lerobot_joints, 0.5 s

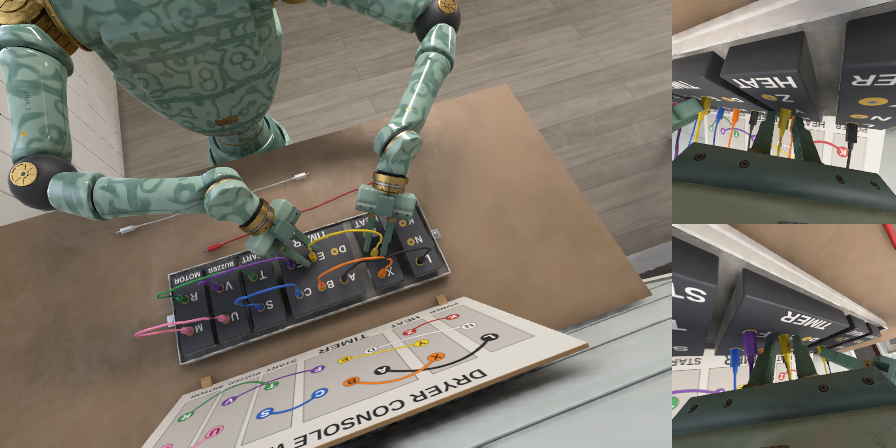R joints 89 11 -92 86 66 -57 58, 594 103 900, 49 50 -71, -71 70 1, 24. L joints 76 61 -79 104 65 -35 33, 623 241 901, 69 -42 -59, 51 86 0, 24. Torso joints 263. Base. Camera 790 113 1534, -36 10 -93, 31 95 -2
{"right_j1.pos": 89.2, "right_j2.pos": 11.0, "right_j3.pos": -91.6, "right_j4.pos": 86.2, "right_j5.pos": 65.6, "right_j6.pos": -56.7, "right_j7.pos": 57.7, "right_grip.pos": 22, "left_j1.pos": 75.7, "left_j2.pos": 60.8, "left_j3.pos": -78.9, "left_j4.pos": 103.9, "left_j5.pos": 64.9, "left_j6.pos": -35.1, "left_j7.pos": 33.4, "left_grip.pos": 22, "t1.pos": 262.6, "forward.pos": 0.0, "left.pos": 0.0, "turn_left.pos": 0.0}

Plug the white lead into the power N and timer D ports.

{"right_j1.pos": 100.7, "right_j2.pos": 17.4, "right_j3.pos": -90.6, "right_j4.pos": 91.4, "right_j5.pos": 98.7, "right_j6.pos": -66.1, "right_j7.pos": 40.1, "right_grip.pos": 22, "left_j1.pos": 88.1, "left_j2.pos": 67.0, "left_j3.pos": -79.6, "left_j4.pos": 113.0, "left_j5.pos": 86.2, "left_j6.pos": -59.0, "left_j7.pos": 32.8, "left_grip.pos": 22, "t1.pos": 262.3, "forward.pos": 0.0, "left.pos": 0.0, "turn_left.pos": 0.0}
